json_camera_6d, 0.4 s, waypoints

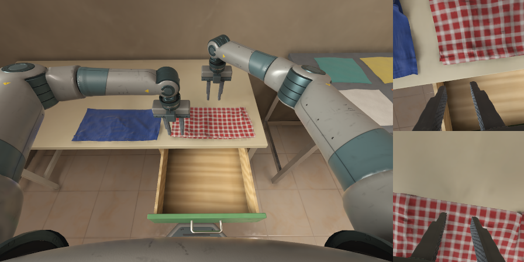R 86 -170 859, 0 57 82, 100 0 0, 44. L -87 2 723, 0 57 82, 100 1 -1, 43. Base. Head 0 55. Camera 1501, -1 -57 -82
{"right": {"position": [0.086, -0.170, 0.859], "rotation": [0.006, -0.823, 0.568, 1.000, 0.004, -0.004], "gripper": 0.044}, "left": {"position": [-0.087, 0.002, 0.723], "rotation": [0.009, -0.821, 0.570, 1.000, 0.007, -0.005], "gripper": 0.043}, "base": [0.000, 0.000, 0.000], "head": [0.001, 0.959]}

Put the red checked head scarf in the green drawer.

{"right": {"position": [0.081, -0.171, 0.858], "rotation": [0.005, -0.823, 0.568, 1.000, 0.000, -0.010], "gripper": 0.044}, "left": {"position": [-0.093, 0.003, 0.723], "rotation": [0.009, -0.821, 0.570, 1.000, 0.002, -0.012], "gripper": 0.043}, "base": [0.000, 0.003, 0.000], "head": [0.004, 0.958]}
